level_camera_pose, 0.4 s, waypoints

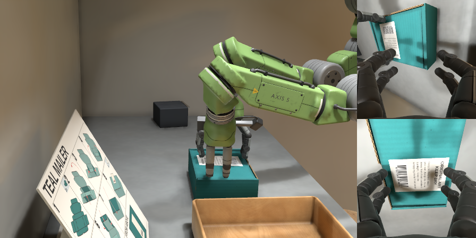R 123 420 1257, -4 100 0, -100 -4 -5, 96, tips 18 -57 147, 18 55 147, -18 55 147, -18 -60 147. L 100 386 1107, 5 83 56, -7 56 -82, 71, tips 18 44 146, 18 -44 147, -18 -44 147, -18 44 146. Base. Camera 517, 0 26 97, 100 -2 0
R531605564496600500400496495096t500500500i500500500m500500500r500500500 L525596527505583556493556418071t500500500i500500500m500500500r500500500 B500500500

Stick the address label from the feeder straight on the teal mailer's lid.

R533594583496600500400496495103t500498499i500505499m500505499 L525596527505583556493556417071t500501500
